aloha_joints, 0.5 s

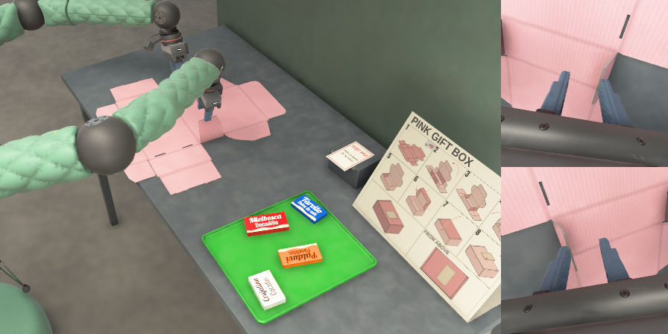R joints 108 28 -114 80 -58 65 -137, 914 -64 98, 0 31 -95, 0 95 31, 39. L joints 89 36 -83 82 101 -83 46, 912 141 98, 0 -31 -95, -1 95 -31, 39. Torso joints 504. Base. Camera 438 -1348 1077, 33 67 -66, 90 -45 -1
[1.556, 0.634, -1.452, 1.429, 1.755, -1.446, 0.803, 0.36, 1.888, 0.482, -1.989, 1.397, -1.016, 1.141, -2.396, 0.36, 0.504, 0.000, 0.000, 0.000]

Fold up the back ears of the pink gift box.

[1.451, 0.631, -1.380, 1.445, 1.808, -1.302, 0.779, 0.37, 1.781, 0.502, -1.905, 1.412, -0.969, 1.008, -2.436, 0.37, 0.503, 0.000, 0.000, 0.000]
